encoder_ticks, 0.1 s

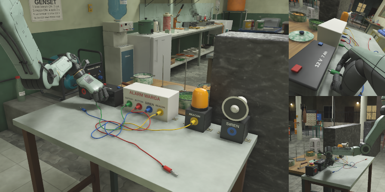R joints -33 26 68 -40 -100 127, 631 175 36, 32 -1 -95, -4 -100 -1, 0, tips 23 42 128, 25 67 130, 8 54 75, -14 52 66. Torso joints 702. Base. Camera -248 -730 524, 76 54 -35, 58 -82 0
1673,2339,2817,1589,908,3493,0,23,42,128,25,67,130,8,54,75,-14,52,66,702,0,0,2048

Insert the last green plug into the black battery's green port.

1676,2345,2808,1590,912,3493,0,25,55,121,27,56,124,8,54,75,-14,52,66,702,0,0,2048
